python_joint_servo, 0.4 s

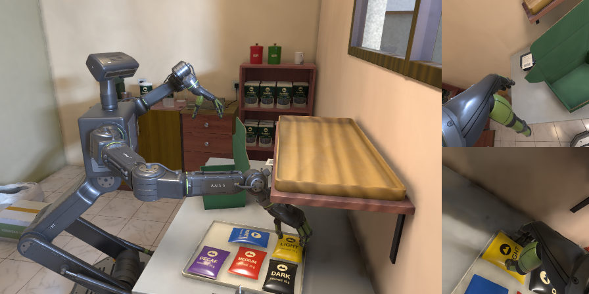R joints 81 60 -82 62 74 -50 29, 628 -504 44, 9 9 -99, 93 -35 5, 47, tips 15 16 124, 21 78 125, 4 78 125, -12 79 122, -27 81 109. L joints 116 31 -75 114 85 -102 81, 415 70 282, 0 0 -100, -100 0 0, 96, tips 15 12 123, 21 -106 124, 4 -106 125, -13 -107 122, -28 -104 102. Torso joints 287. Base. Camera 325 -1320 636, 10 94 -34, 99 -11 0
right.servo_j([1.422, 1.047, -1.433, 1.074, 1.293, -0.865, 0.501])
right.gripper.move(0.047)
right.move_thumb(0.015, 0.016, 0.124)
right.move_index(0.021, 0.078, 0.125)
right.move_middle(0.004, 0.078, 0.125)
right.move_ring(-0.012, 0.079, 0.122)
right.move_little(-0.027, 0.081, 0.109)
left.servo_j([2.019, 0.543, -1.316, 1.985, 1.475, -1.777, 1.412])
left.gripper.move(0.096)
left.move_thumb(0.015, 0.012, 0.123)
left.move_index(0.021, -0.106, 0.124)
left.move_middle(0.004, -0.106, 0.125)
left.move_ring(-0.013, -0.107, 0.122)
left.move_little(-0.028, -0.104, 0.102)
torso.move(0.287)
base.move(0.000, 0.000, 0.000)

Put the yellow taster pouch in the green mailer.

right.servo_j([1.369, 1.051, -1.434, 1.069, 1.285, -0.814, 0.515])
right.move_middle(0.004, 0.079, 0.125)
left.servo_j([2.019, 0.543, -1.316, 1.984, 1.475, -1.777, 1.411])
